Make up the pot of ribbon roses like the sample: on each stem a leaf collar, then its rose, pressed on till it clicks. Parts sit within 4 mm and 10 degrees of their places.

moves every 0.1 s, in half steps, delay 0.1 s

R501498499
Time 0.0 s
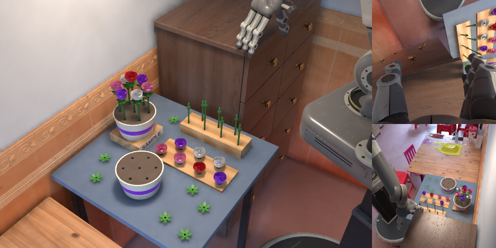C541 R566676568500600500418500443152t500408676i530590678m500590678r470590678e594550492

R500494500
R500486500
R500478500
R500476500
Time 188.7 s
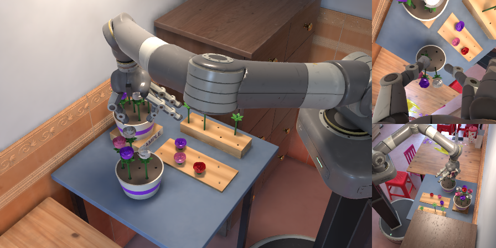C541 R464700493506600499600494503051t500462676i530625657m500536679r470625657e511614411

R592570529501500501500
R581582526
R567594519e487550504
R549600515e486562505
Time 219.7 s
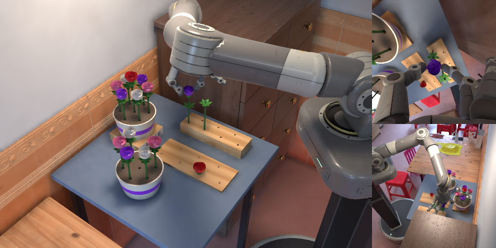C541 R500713546504600502593496537034t500470676i530621660m500527678r470621661e503618449

R503528500
R500518500
R500508500
R500504500
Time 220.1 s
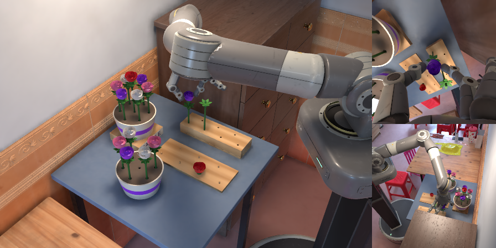C541 R500718546504600501593496537034t500470676i530621660m500527678r470621661e503621450

R500504500
R499506499
R500506500
R500506500
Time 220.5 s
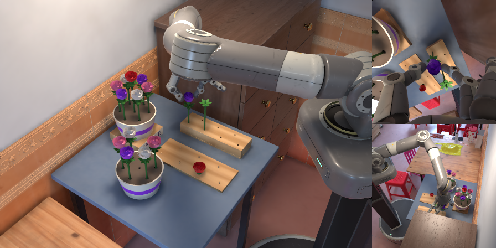C541 R500719546504600502593496537034t500470676i530621660m500527678r470621661e503622450

R500506500
R500506500
hold
hold
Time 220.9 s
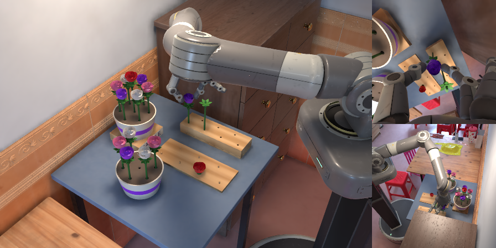C541 R500721546504600502593496537034t500470676i530621660m500527678r470621661e503623450

hold
R500502497
R500504497
R500504500t500501500m500499500r500501499
Rt500499500m500501500r500501500
Rt500498500m500503500
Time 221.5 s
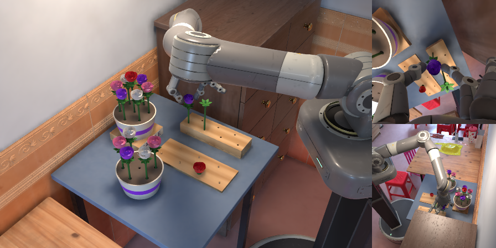C541 R500721546504600502593496537034t500469676i530621660m500527678r470620661e502623450

Rt500496500m500504500r500501499
Rt500495500m500505500r500500501
Ri500502499m500505500r500502498
Rt500497500i500503498r500502498
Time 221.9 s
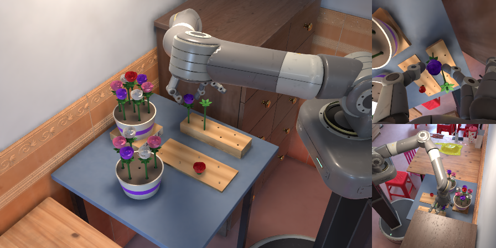C541 R500721546504600502593496537041t500466676i530621660m500531678r470621660e502623450

Rr500503497
Ri500501499
R500498500i500501499
R500486500i500502498r500505496
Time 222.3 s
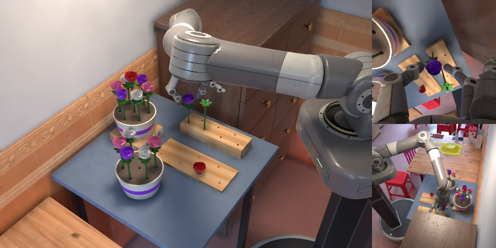C541 R500721546504600502593496537047t500464676i530623659m500534678r470620661e502623450

R500474500t500504500m500496500
R501468499t500503500i500501498m500495499r500503497
R501470499i500502498m500497500r500502498
R500482500t500502500m500496499r500500499
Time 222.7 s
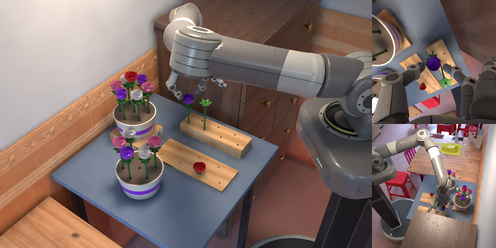C541 R500716546504600502593496537042t500466676i530621660m500531678r470624658e503620450

Rt500505499i500501499m500492498r500496503
Rt500501500i500505496m500501500r500501499
Rt500503500i500504496m500498501
Rt500511500m500491501
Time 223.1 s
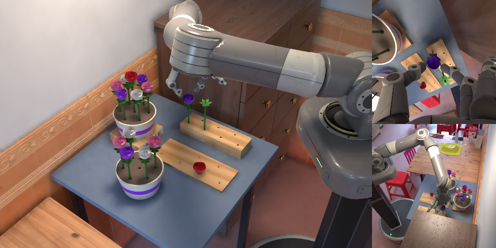C541 R500714546504600502593496537036t500468675i530621660m500527677r470623658e503618450

hold
Rt500501500m500497499r500500501
Rt500504499i500502498m500493498r500496504
Rt500499500i500504496m500499500r500499501
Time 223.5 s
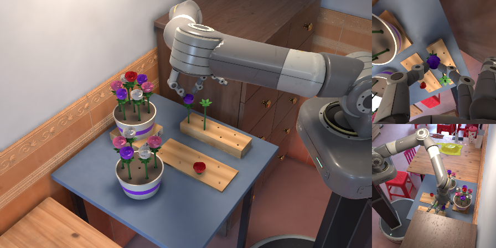C541 R500714546504600502593496537021t500476676i530620661m500520677r470625656e503618450

R500498500t500504499i500504497m500495499r500499501
Rt500505499i500501499m500493498r500498502
Rt500507498i500496503m500491497r500493505
Rt500501501i500504497m500503502r500503497
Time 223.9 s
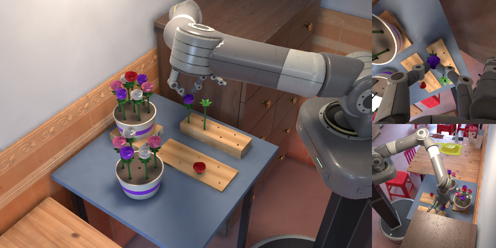C541 R500714546504600502593496537010t500479675i530621661m500513676r470621660e503618450

R500502500t500499501i500505496m500503502r500505496
R500506500t500499502m500506503r500506495
R500510500i500502498e497514500
R500512500r500501499
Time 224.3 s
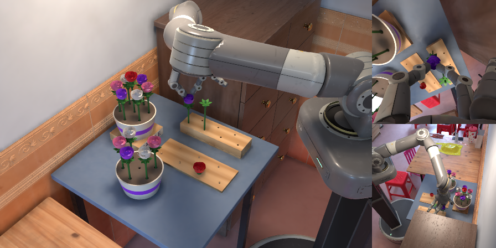C541 R500715546504600501593496537012t500480676i530624657m500516678r470624658e503618450

R500510500
R500510500m500501500
R500512500
R500514500m500500499
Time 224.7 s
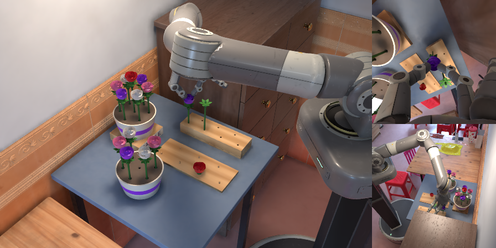C541 R500717546504600502593496537015t500480676i530624657m500518679r470625657e503621450

R501516499m500499499
R501520499t500499500
R501522499m500496499
Rt500502500m500493498r500499501
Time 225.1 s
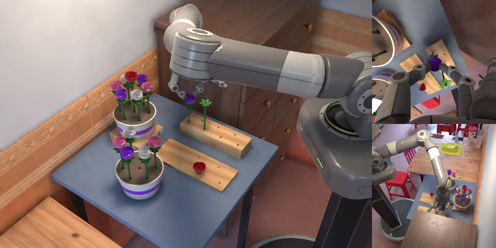C541 R500718546503600502593496537020t500480675i530624657m500524679r470625657e503621450

Rt500506498i500495504m500488496r500495504
R500516497i500493506r500493506
Ri500492506m500488497r500492506
Rt500505499i500492506r500492506
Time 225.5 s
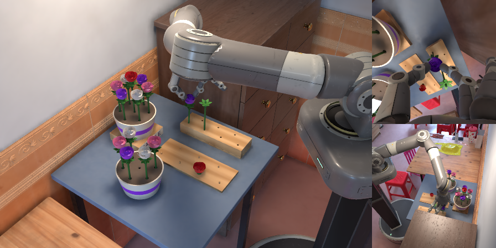C541 R500718546503600502593496537021t500480675i530619661m500524679r470620661e503621450

Ri500493505r500492506
R499510499t500504499i500496503m500491498r500495503
R499494499t500501500i500501499m500497500r500501499
R500478500t500499500i500504497m500501500r500505496
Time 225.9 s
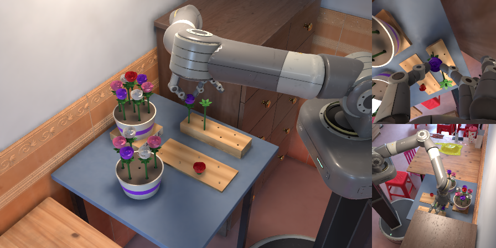C541 R500718546504600502593496537022t500479675i530612666m500524679r470611667e503621450

R503478500t500498500m500503500
Rt500490500i500505496m500508500r500506496
Rt500484500i500506495m500512499r500507495
R497502500i500507495m500509499r500506495
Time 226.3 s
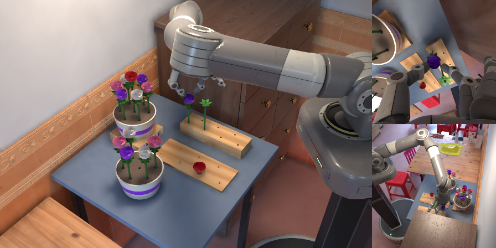C541 R500715546504600502593496537030t500475675i530617662m500528679r470618662e503619450

R499504501t500491500r500504496
R500508500i500503498m500502500
R500510500r500502498
R500512500t500499500
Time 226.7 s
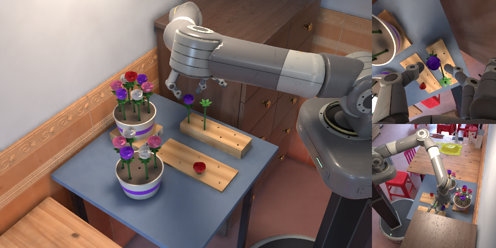C541 R500716546504600501593496537049t500463676i530624658m500535678r470623658e503619450

R500514500
R500516500r500501500
R500520500
R501520499
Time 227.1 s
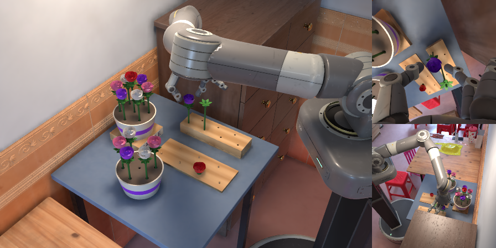C541 R500719546504600502593496537049t500463676i530624657m500535678r470625656e503621450

R501512499
hold
hold
Rt500504500m500495500
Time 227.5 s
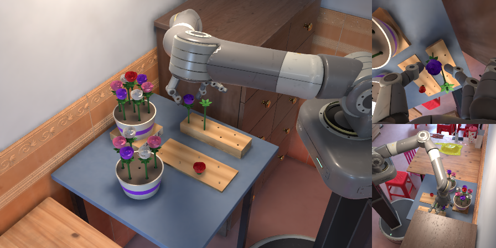C541 R500722546504600502593496537049t500463676i530624657m500535678r470625657e502623451

hold
Rt500504500m500495500
Rt500504500m500496500
Rt500502500m500496499r500499501
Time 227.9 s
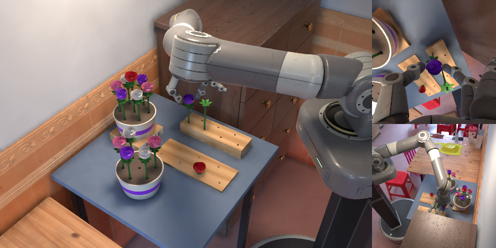C541 R500722546504600502593496537040t500467675i530624657m500530678r470625657e503623450

Rt500502500m500498500r500500499
Rm500497499r500499500
Rt500505499i500497503m500492498r500498502
Rt500507498i500492506m500488497r500495504
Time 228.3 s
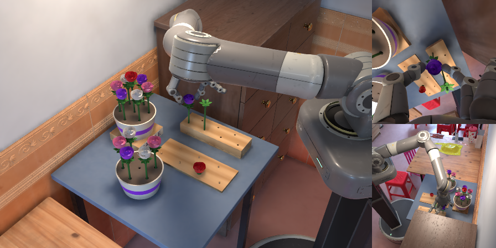C541 R500722546504600502593496537038t500468676i530624657m500529678r470620661e503623450

Ri500491508r500493505
Rt500508498i500492506r500492506
Ri500492506r500492506
Ri500492505r500492505
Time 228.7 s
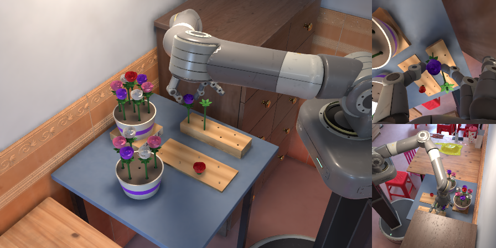C541 R500722546504600502593496537033t500470675i530614665m500526677r470613667e503623450

Ri500492505r500493504
Rt500505499i500492505m500492498
R500494500t500503500i500492504m500495499r500495503
R500484500t500501500i500496502m500497500r500497502
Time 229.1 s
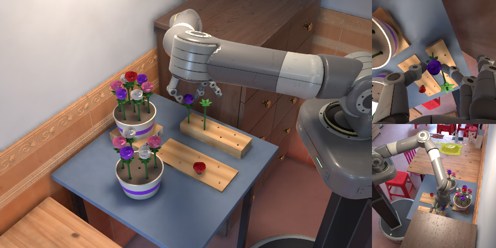C541 R500721546504600502593496537031t500471675i530604672m500525677r470605671e503623450

R500466500i500501499m500499500r500500499e502488496
R500444500t500501500i500507496r500506496
R496424493500498500500t500499500i500510494m500500499r500509494
R488408481500494500500i500510494m500501500r500510494
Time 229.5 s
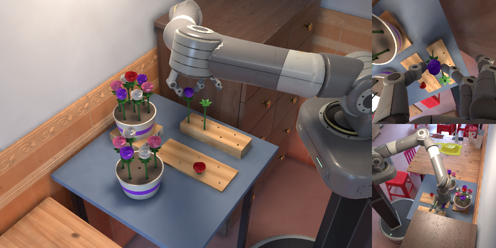C541 R500712546504600502593496537032t500470675i530606671m500526678r470606671e503619449

R475414458500486500500i500509494r500508495
R457442428499474499500t500501500m500498500r500506496
R445468409499466499500t500503499i500502498m500496499r500502498e516472423
R440486403499464499500i500498501m500495499r500498501
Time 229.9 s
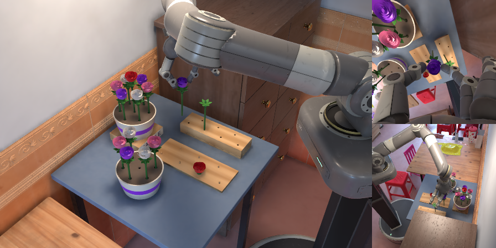C541 R493696534503600502586496551034t500470676i530615664m500527678r470615665e507606439

R438494402499464499500t500502500i500497502m500497500r500497502
R440496400500466500500m500498500
R443496400500466500500t500501500i500501500m500499500r500501500
R443496403497464500500i500503498r500503498e523492437
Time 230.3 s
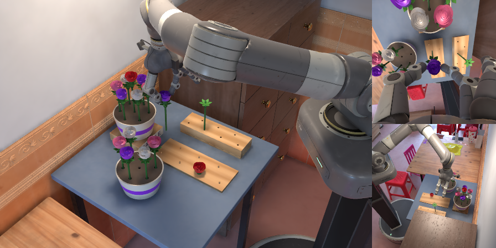C541 R480694511503600504569495572033t500470676i530613666m500526678r470613666e511602421

R447494413497468500500i500503497r500503497e522494450
R455496428500474500500i500503497m500499500r500503497
R467496446500480500500t500501500i500504497r500504497
R481498465497488500500t500501500
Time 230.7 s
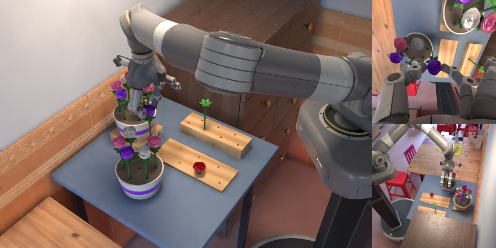C541 R469693493502600504551495586033t500470676i530617663m500527678r470617663e517601409

R489500483497494500500t500500501i500503498r500503498
R495500494499498501500t500500499m500499500
Rt500500499
Ri500501499
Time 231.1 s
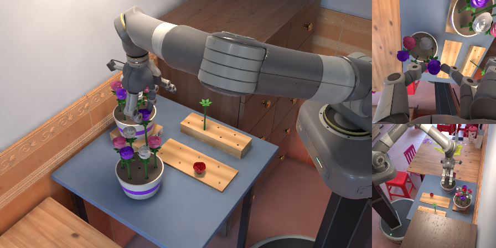C541 R467693490502600503547496588034t500469676i530620661m500527678r470620661e518600407

Rr500501499
Rt500501500
hold
R501504499501500499500
R500510500504500499500
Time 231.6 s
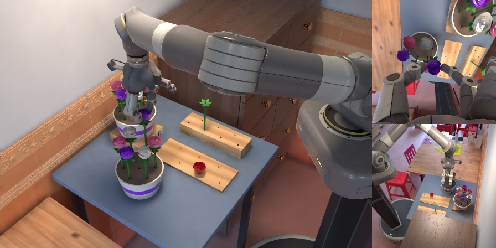C541 R467693490502600503547496588034t500469675i530621660m500527678r470621660e518600407

R499522499507500499500
R500534497509500497500
R501536499506500497500
R500530500504500499500
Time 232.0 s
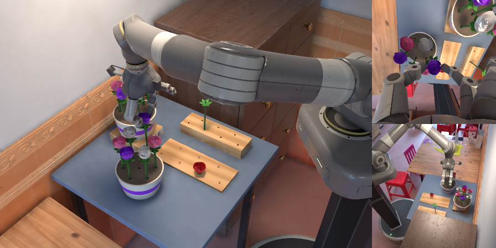C541 R467698489503600508547492588034t500469675i530621660m500527678r470621660e517604404

R501522501
R501516499i500501500
R500510500m500499499
hold
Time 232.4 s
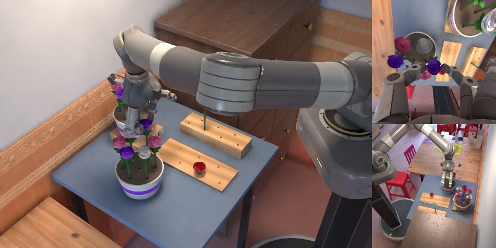C541 R467703489504599510547490588034t500469675i530622660m500527678r470621660e517608403

hold
hold
R500506500i500501499
R500516500i500500499m500498499r500499501
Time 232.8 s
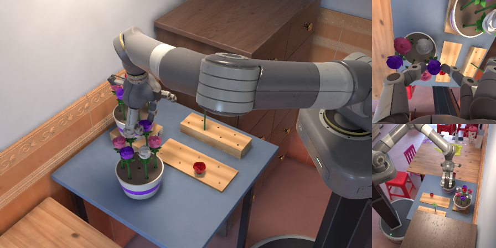C541 R467704489504599510547490588034t500469675i530622660m500527678r470621660e516608403

R500524500i500499501m500497499r500498502e493522498
R501526501501500499500t500502500i500496503r500496503
R501522501i500494505m500496499r500495504
R500516500t500503500r500495504
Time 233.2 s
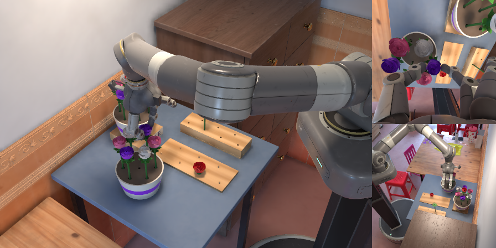C541 R467709490505599510547489588034t500470675i530620661m500527678r470618662e515612403

R500508500t500502500i500495504m500497500r500496503
Rt500501500i500498502m500498500r500498501
Ri500501499m500499500r500501499
Rt500499500i500502498m500501500r500503498
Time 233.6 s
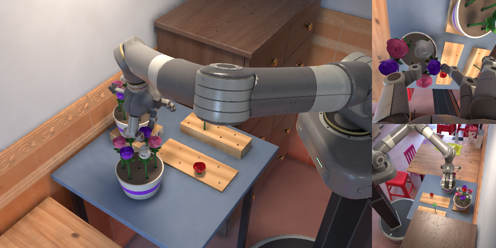C541 R467711490505599510547489588033t500470676i530616665m500526678r470614665e515613403

Rt500497500m500502500
Rt500496500i500501499m500504500
Rt500495500i500501499m500505500
Rt500494500i500503498m500507500r500503497
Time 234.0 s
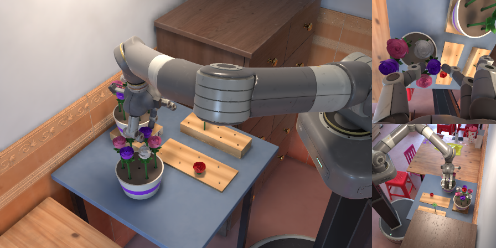C541 R467711490504599510547489588039t500467676i530611668m500529678r470617663e515613403

Ri500514489r500505495
Ri500514489r500506495
Ri500508493r500505496
Ri500504496m500501500
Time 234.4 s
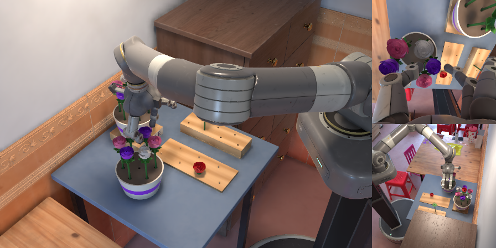C541 R467711490504599510547489588050t500462676i530622660m500535678r470622659e515613403

Rr500501499
hold
hold
R497500500
R496502498
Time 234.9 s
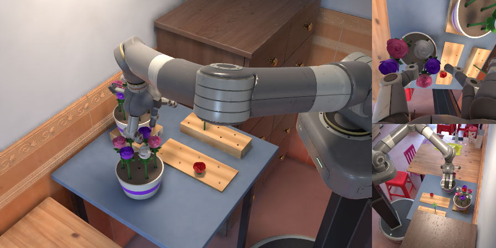C541 R467711490504599510547489588051t500462676i530624657m500536678r470624657e515613403

R496502498
Ri500501500
hold
Rt500504500m500496500
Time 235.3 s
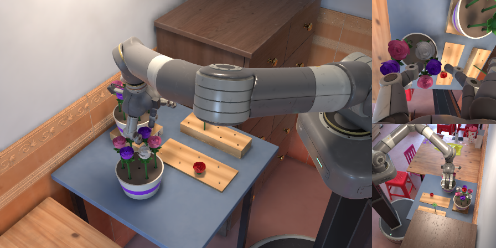C541 R466711489505599510547489588051t500462676i530625657m500536678r470624657e515614403

Rt500505500m500495500
Rt500505500m500495500
Rt500505500m500495500
Rt500503499i500499501m500496499r500499501
Rt500503500i500499500m500498500r500501500
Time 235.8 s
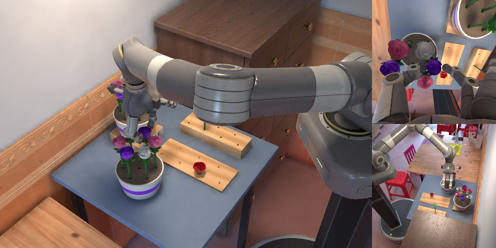C541 R466711489504599510547489588040t500467676i530625657m500530678r470624657e515614403

Ri500499501m500496499r500500501
Rt500505499i500495504m500492498r500495504
Rt500507498i500492506m500488497r500493506
R501500501i500492506r500490508
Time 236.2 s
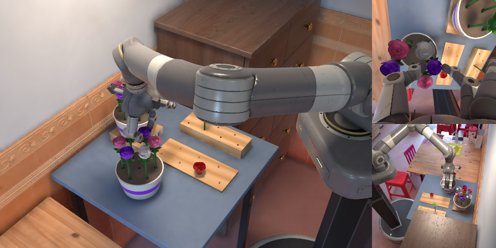C541 R466711489504599510547489588036t500469676i530621660m500528678r470620661e515614403

R506500503t500508498i500492506r500494505
R506498503t500507499i500492505m500491498r500495503
R504498504t500505499i500492505m500493498r500498502
R503500503t500503499i500492505m500495499
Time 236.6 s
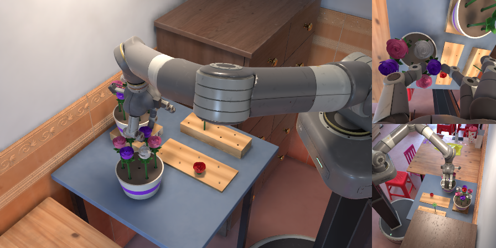C541 R467711490504599510547489588033t500470675i530611667m500526678r470609669e515613403

Rt500502499i500496503m500497499r500498501
Rt500501500i500501499m500499500r500499500
Rt500499500i500504497m500501500r500501500
Rt500497500i500504497m500502500
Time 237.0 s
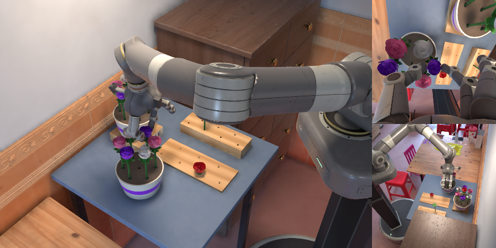C541 R467711490504599510547489588033t500470675i530607669m500527678r470608670e515613403

Rt500496500m500503500
Rt500495500m500504500
Rt500494500i500507496m500507500r500507495
Ri500508495r500511492
